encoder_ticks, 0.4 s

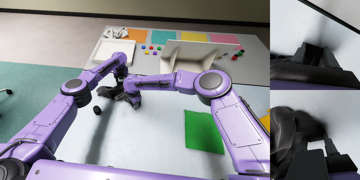R joints 93 -4 55 71 -55 -69 135, 485 58 15, 0 0 -100, -72 -69 0, 52. L joints 74 6 90 27 -69 -90 -119, 660 154 14, 0 0 -100, 22 -97 0, 54. Torso joints 715. Base. Head 6 54. Camera 122 7 681, 58 6 -81, 10 -100 0
3112,2006,2678,2861,1427,1263,3579,52,2892,2115,3071,2355,1260,1026,698,54,715,0,0,2048,2113,2667

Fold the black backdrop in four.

3107,2003,2675,2856,1424,1269,3576,46,2886,2082,3073,2292,1260,1037,662,46,714,0,0,2048,2113,2668
